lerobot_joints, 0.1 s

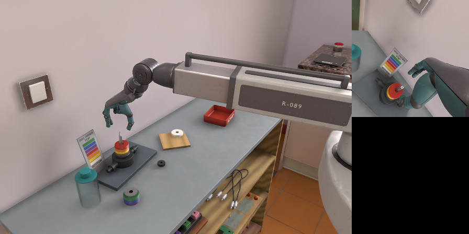R joints 4 92 138 1 -55 -2, 777 -38 1034, 0 -1 -100, 100 -5 0, 60, tips 15 10 122, 23 85 123, 6 85 123, -8 32 78, -18 32 70. Torso joints 713. Base. Camera 328 713 1535, 27 -83 -48, -95 -31 -1
{"j1.pos": 4.4, "j2.pos": 92.0, "j3.pos": 138.2, "j4.pos": 0.8, "j5.pos": -55.1, "j6.pos": -1.9, "grip.pos": 64, "thumb_x.pos": 15.1, "thumb_y.pos": 10.3, "thumb_z.pos": 121.9, "index_x.pos": 23.4, "index_y.pos": 84.8, "index_z.pos": 123.1, "middle_x.pos": 6.1, "middle_y.pos": 85.1, "middle_z.pos": 122.7, "ring_x.pos": -8.4, "ring_y.pos": 31.9, "ring_z.pos": 78.0, "little_x.pos": -18.1, "little_y.pos": 32.4, "little_z.pos": 70.1, "t1.pos": 712.8, "forward.pos": 0.0, "left.pos": 0.0, "turn_left.pos": 0.0}

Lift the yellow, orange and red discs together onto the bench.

{"j1.pos": 4.3, "j2.pos": 91.4, "j3.pos": 137.5, "j4.pos": 0.7, "j5.pos": -54.5, "j6.pos": -1.9, "grip.pos": 64, "thumb_x.pos": 15.2, "thumb_y.pos": 10.0, "thumb_z.pos": 121.9, "index_x.pos": 23.5, "index_y.pos": 84.6, "index_z.pos": 123.1, "middle_x.pos": 6.0, "middle_y.pos": 85.2, "middle_z.pos": 122.7, "ring_x.pos": -8.4, "ring_y.pos": 31.8, "ring_z.pos": 77.5, "little_x.pos": -17.7, "little_y.pos": 32.7, "little_z.pos": 70.8, "t1.pos": 712.8, "forward.pos": 0.1, "left.pos": 0.1, "turn_left.pos": 0.0}
